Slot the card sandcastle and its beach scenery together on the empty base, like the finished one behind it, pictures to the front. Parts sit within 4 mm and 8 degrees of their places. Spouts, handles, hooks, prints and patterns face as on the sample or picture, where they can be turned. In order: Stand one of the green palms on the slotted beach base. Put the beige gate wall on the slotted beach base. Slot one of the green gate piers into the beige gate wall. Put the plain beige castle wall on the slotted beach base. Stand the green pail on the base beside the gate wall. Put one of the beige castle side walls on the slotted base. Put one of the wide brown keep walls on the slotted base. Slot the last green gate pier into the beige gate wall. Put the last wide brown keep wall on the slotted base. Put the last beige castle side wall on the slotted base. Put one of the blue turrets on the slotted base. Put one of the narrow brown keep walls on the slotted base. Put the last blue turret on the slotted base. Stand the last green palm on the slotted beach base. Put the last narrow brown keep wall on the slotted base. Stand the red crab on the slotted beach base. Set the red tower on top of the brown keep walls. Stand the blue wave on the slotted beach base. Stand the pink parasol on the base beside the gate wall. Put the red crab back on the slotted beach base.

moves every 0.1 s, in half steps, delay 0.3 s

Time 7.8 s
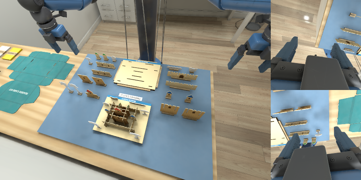C557 R402601374500600500403500523094e430566446 L591601332500600500403500523094e565558406

B510502494
B506502497
hold
hold
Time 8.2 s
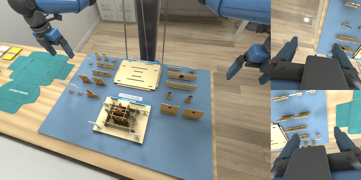C557 R398601369500600500404500526094e429566439 L585601320500600500404500526094e562558394

hold
hold
hold
hold
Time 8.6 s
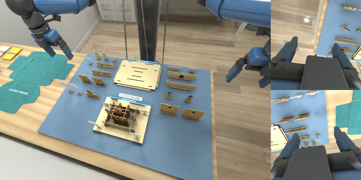C557 R398601369500600500404500527094e429566438 L585601319500600500404500527094e562558393

R499504496500482500460
R498506491500464500460
R495510485500456500460
R492516478500452500500
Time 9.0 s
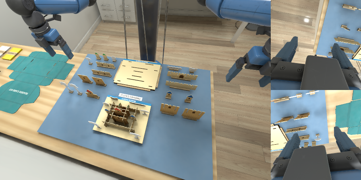C557 R397601369500600500403500525094e429566438 L585601319500600500404500527094e562558393

R490522469500446500500
R486526462500440500460
R484528456498436501460
R485530455498432501460
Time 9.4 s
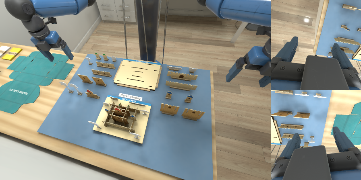C557 R396604365500600500401500489076e427564435 L585601319500600500404500527094e562558393

R486530456500432500500
R486530459500434500500
R489528465497438500500
R490526469497442500500
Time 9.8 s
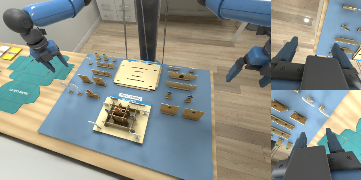C557 R393610356500600500415500448053e425561429 L585601319500600500404500527094e562558393

R491524477500448500500
R494520484500456500500
R497514490498468501500
R499506496498480501500
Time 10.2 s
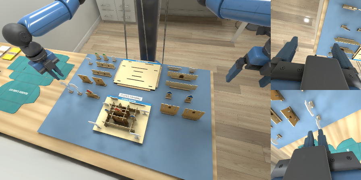C557 R390617347500600500453500412015e421555420 L585601319500600500404500527094e562558393

R500502500500490500500
R500500500
hold
hold
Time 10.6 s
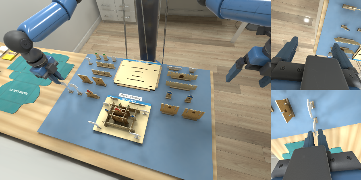C557 R390620345500600500473500404015e421554418 L585601319500600500404500527094e562558393

R501508504
R502518506
R501528504
R500532500
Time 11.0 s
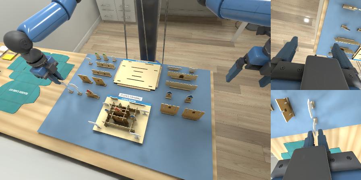C557 R390620345500600500474500404015e421553418 L585601319500600500404500527094e562558393

R500526497
R499518496
hold
hold
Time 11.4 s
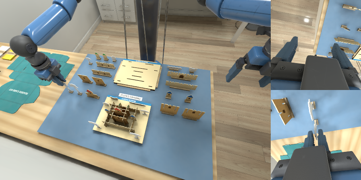C557 R390626346500600501473500404015e421553418 L585601319500600500404500527094e562558393

hold
R501500502
hold
hold
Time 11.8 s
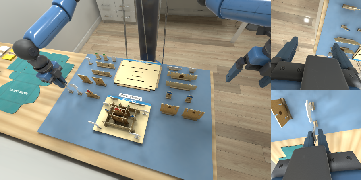C557 R390628345500600500473500404015e420552417 L585601319500600500404500527094e562558393

R500498500500500500485
hold
hold
hold
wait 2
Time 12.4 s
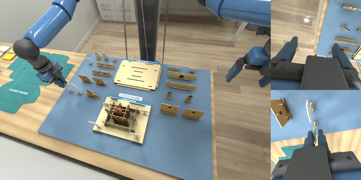C557 R390628345500600500473500404012e420552417 L585601319500600500404500527094e562558393

R500492500 L497502503500508500460
R500478500 L494506508500520500460
R504454502 L486512517500530500460
R514426504 L474518528500534500500
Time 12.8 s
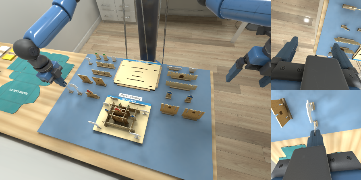C557 R390628345500600500473500404002e420552417 L585601319500600500404500527094e561558394

R533418508 L464524538500538500460
R557426512 L459530545500542500460
R578440518 L456532548500546500461
R591454520 L456532548500550500500
